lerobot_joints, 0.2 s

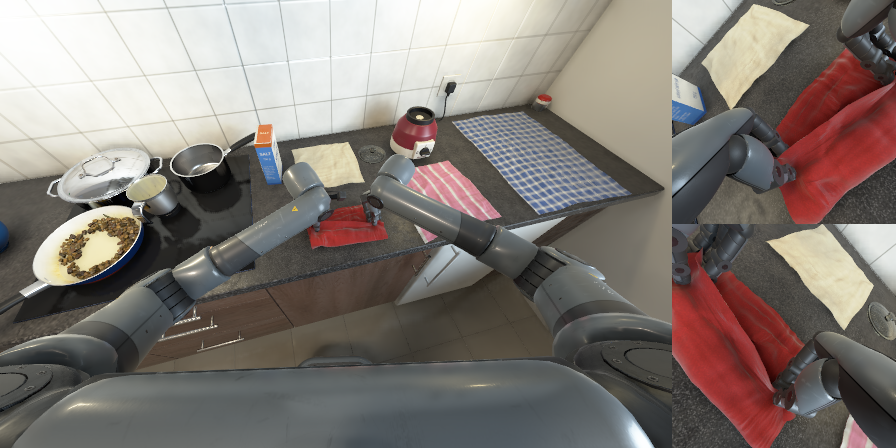R joints 35 42 -50 100 45 -76 31, 549 -134 923, -33 -14 -93, 87 35 -36, 0, tips 15 38 124, 24 50 125, 6 54 124, -13 53 121. L joints 33 26 -49 100 28 -91 60, 526 43 935, -35 -2 -94, -94 -2 35, 0, tips 17 -38 124, 24 -54 125, 6 -54 125, -13 -54 122. Torso joints 776. Base. Head -2 55. Camera 122 -2 1520, 57 -2 -82, -3 -100 0
{"right_j1.pos": 35.1, "right_j2.pos": 41.6, "right_j3.pos": -49.9, "right_j4.pos": 99.8, "right_j5.pos": 44.8, "right_j6.pos": -76.4, "right_j7.pos": 31.5, "right_grip.pos": 0, "right_thumb_x.pos": 15.0, "right_thumb_y.pos": 38.2, "right_thumb_z.pos": 123.9, "right_index_x.pos": 23.7, "right_index_y.pos": 50.0, "right_index_z.pos": 124.7, "right_middle_x.pos": 5.6, "right_middle_y.pos": 53.6, "right_middle_z.pos": 124.3, "right_ring_x.pos": -13.1, "right_ring_y.pos": 53.3, "right_ring_z.pos": 121.2, "left_j1.pos": 32.9, "left_j2.pos": 25.7, "left_j3.pos": -49.3, "left_j4.pos": 100.1, "left_j5.pos": 27.8, "left_j6.pos": -90.6, "left_j7.pos": 59.7, "left_grip.pos": 0, "left_thumb_x.pos": 16.5, "left_thumb_y.pos": -38.4, "left_thumb_z.pos": 123.9, "left_index_x.pos": 24.1, "left_index_y.pos": -53.9, "left_index_z.pos": 125.5, "left_middle_x.pos": 5.6, "left_middle_y.pos": -54.1, "left_middle_z.pos": 124.8, "left_ring_x.pos": -13.2, "left_ring_y.pos": -54.4, "left_ring_z.pos": 121.7, "t1.pos": 776.0, "forward.pos": 0.0, "left.pos": 0.0, "turn_left.pos": 0.0, "pan.pos": -1.9, "tilt.pos": 55.1}

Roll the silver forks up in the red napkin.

{"right_j1.pos": 34.0, "right_j2.pos": 41.9, "right_j3.pos": -49.7, "right_j4.pos": 100.7, "right_j5.pos": 43.2, "right_j6.pos": -74.4, "right_j7.pos": 31.9, "right_grip.pos": 4, "right_thumb_x.pos": 17.0, "right_thumb_y.pos": 38.2, "right_thumb_z.pos": 123.9, "right_index_x.pos": 24.7, "right_index_y.pos": 58.0, "right_index_z.pos": 124.7, "right_middle_x.pos": 5.6, "right_middle_y.pos": 54.6, "right_middle_z.pos": 124.3, "right_ring_x.pos": -13.1, "right_ring_y.pos": 55.3, "right_ring_z.pos": 121.2, "left_j1.pos": 32.1, "left_j2.pos": 26.2, "left_j3.pos": -50.0, "left_j4.pos": 101.0, "left_j5.pos": 25.4, "left_j6.pos": -88.8, "left_j7.pos": 60.4, "left_grip.pos": 4, "left_thumb_x.pos": 16.5, "left_thumb_y.pos": -37.4, "left_thumb_z.pos": 123.9, "left_index_x.pos": 24.1, "left_index_y.pos": -56.9, "left_index_z.pos": 124.5, "left_middle_x.pos": 5.6, "left_middle_y.pos": -56.1, "left_middle_z.pos": 124.8, "left_ring_x.pos": -13.2, "left_ring_y.pos": -56.4, "left_ring_z.pos": 120.7, "t1.pos": 776.0, "forward.pos": 0.0, "left.pos": 0.0, "turn_left.pos": 0.0, "pan.pos": -1.9, "tilt.pos": 55.1}
